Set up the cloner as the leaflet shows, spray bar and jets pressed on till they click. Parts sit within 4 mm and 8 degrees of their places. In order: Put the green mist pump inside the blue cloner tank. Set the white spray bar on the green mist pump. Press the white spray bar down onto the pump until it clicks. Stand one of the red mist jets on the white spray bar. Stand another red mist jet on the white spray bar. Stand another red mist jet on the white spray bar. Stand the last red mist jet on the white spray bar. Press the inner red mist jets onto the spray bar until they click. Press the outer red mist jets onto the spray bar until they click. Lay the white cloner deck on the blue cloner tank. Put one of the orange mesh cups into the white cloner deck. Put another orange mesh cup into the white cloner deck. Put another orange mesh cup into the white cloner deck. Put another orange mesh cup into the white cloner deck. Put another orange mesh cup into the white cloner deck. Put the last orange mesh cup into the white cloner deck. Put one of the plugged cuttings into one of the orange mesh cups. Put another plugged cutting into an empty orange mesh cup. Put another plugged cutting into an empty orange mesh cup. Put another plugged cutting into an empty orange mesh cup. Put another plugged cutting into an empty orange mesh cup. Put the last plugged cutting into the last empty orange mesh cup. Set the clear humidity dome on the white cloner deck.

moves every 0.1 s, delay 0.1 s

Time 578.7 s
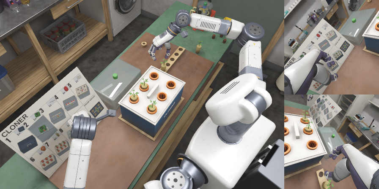C555 R526706460503598483401500485046t515516624i523577626m506577625r490540565l478539560e626669452 L445700351501600498552497414029t515475625i523431625m507432625r490460566l479461559e449687257

R519531540500498500500e505515501
R512543525e504515501
R505541511
R502524503
hold
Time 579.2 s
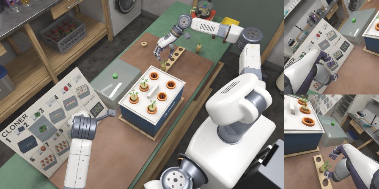C555 R532722472503598482401500483046t515516624i523577626m506577625r490540565l478539560e627675453 L445700351501600498552497414029t515475625i523431625m507432625r490460566l479461559e449686256

R500500499
hold
R500503500
R499518499
R500534498
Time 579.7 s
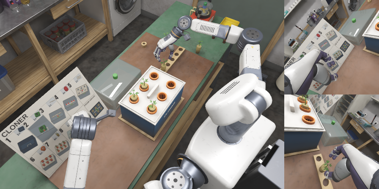C555 R532724472503598483401500483046t515516624i523577626m506577625r490540565l478539560e627676453 L445700351501600498552497414029t515475625i523431625m507432625r490460566l479461559e449686257

R500538498
R500530499
R500517499
hold
hold
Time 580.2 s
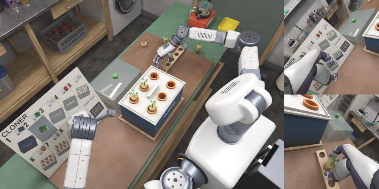C555 R532736471503598482401500483046t515516624i523577626m506577625r490540565l478539560e627681453 L445700351501600498552497414029t515475625i523431625m507432625r490460566l479461559e449686257

hold
Rt500505500i500494500m500495500
hold
Rt500505500i500494500m500495500
Rt500505500i500494500m500495500
Rt500504500i500494500m500495500
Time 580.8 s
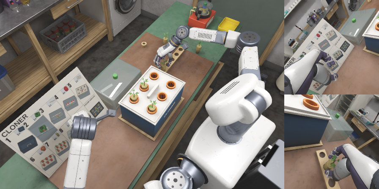C555 R532736471503598483401500483035t515521625i523571626m506572625r490540565l478539560e627681453 L445700351501600498552497414029t515475625i523431625m507432625r490460566l479461559e449686257

Rt500505500i500493500m500495500
Rt500505500i500493500m500495500
Rt500505500i500493500m500495500
Rt500500499i500499499m500495500
Rt501505498i500496498m500499499
